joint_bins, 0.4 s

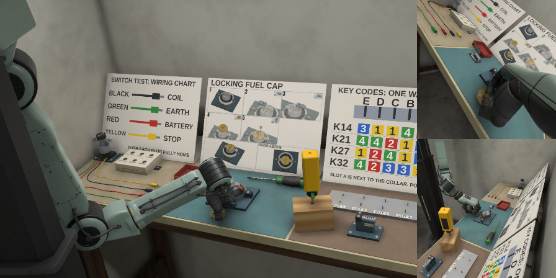R joints 64 3 99 39 -88 -68, 392 -321 9, 7 1 -100, 99 13 7, 2, tips 23 40 128, 24 69 131, 8 53 79, -13 50 70. Torso joints 705. Camera -899 -640 949, 86 21 -46, 15 -98 -16

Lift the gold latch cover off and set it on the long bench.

128 127 124 128 132 126 1 128 128 128 128 128 128 128 128 128 128 128 128 128
